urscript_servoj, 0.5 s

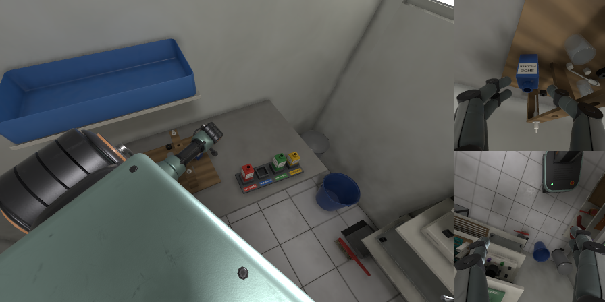R joints -6 77 124 76 -92 -57, 374 -404 368, 0 0 -100, 0 100 0, 126, tips 0 -75 146, 12 74 147, -12 74 147. L joints 4 22 78 -8 -80 -2, 438 510 111, 3 50 -87, -100 4 -1, 57, tips 0 38 145, 12 -37 147, -12 -37 146. Torso joints 925. Base. Head 40 55. Camera 108 45 875, 44 37 -82, 64 -77 0
servoj([-0.1092, 1.3488, 2.1607, 1.3269, -1.6024, -0.9972]) # right
rq_move(0) # right
set_thumb([0.000, -0.075, 0.146]) # right
set_index([0.012, 0.074, 0.147]) # right
set_middle([-0.012, 0.074, 0.147]) # right
servoj([0.0728, 0.3851, 1.3626, -0.1387, -1.3972, -0.0311]) # left
rq_move(139) # left
set_thumb([0.000, 0.038, 0.145]) # left
set_index([0.012, -0.037, 0.147]) # left
set_middle([-0.012, -0.037, 0.146]) # left
set_torso([0.925])
set_base([0.000, 0.000, 0.0000])
set_head([0.6962, 0.9613])

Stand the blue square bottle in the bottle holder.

servoj([-0.1115, 1.3535, 2.1609, 1.3295, -1.5976, -0.9962]) # right
servoj([0.1632, 0.3643, 1.1464, -0.1706, -1.3082, 0.0387]) # left
set_base([0.000, 0.000, -0.0001])
set_head([0.6938, 0.9614])
